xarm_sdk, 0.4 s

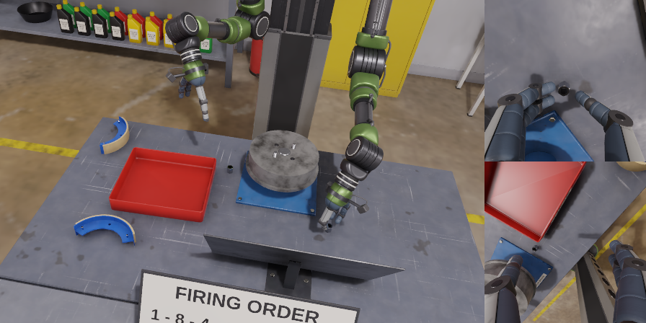R 337 -294 1059, 1 2 -100, -77 -64 -2, 126, tips 0 -75 145, 12 74 146, -12 75 147. L 587 167 893, 0 0 -100, 81 -59 0, 30, tips 0 24 146, 12 -23 146, -12 -23 147. Base. Camera 1407 -44 1821, -74 -6 -67, -14 99 7
right.set_servo_cartesian([337.2, -293.9, 1058.6, -178.7, 0.3, -50.1])
right.set_gripper_position(850)
right.move_thumb(0.0, -75.3, 145.1)
right.move_index(11.5, 73.9, 146.4)
right.move_middle(-11.5, 74.5, 146.6)
left.set_servo_cartesian([587.0, 166.8, 893.1, -180.0, 0.2, 54.0])
left.set_gripper_position(200)
left.move_thumb(0.0, 23.7, 145.5)
left.move_index(11.5, -23.0, 146.2)
left.move_middle(-11.5, -23.1, 146.6)
base.move(0.0, 0.0, 0.0)

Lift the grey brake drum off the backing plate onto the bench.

right.set_servo_cartesian([336.6, -252.6, 1058.5, -173.0, -1.1, -31.9])
right.move_thumb(0.0, -75.1, 145.1)
right.move_index(11.5, 74.3, 146.4)
right.move_middle(-11.5, 74.4, 146.7)
left.set_servo_cartesian([586.4, 166.8, 982.2, -179.9, 0.2, 54.0])
left.set_gripper_position(501)
left.move_thumb(0.0, 49.3, 145.6)
left.move_index(11.5, -48.0, 146.3)
left.move_middle(-11.5, -48.1, 146.7)
base.move(-0.2, 0.2, 0.0)
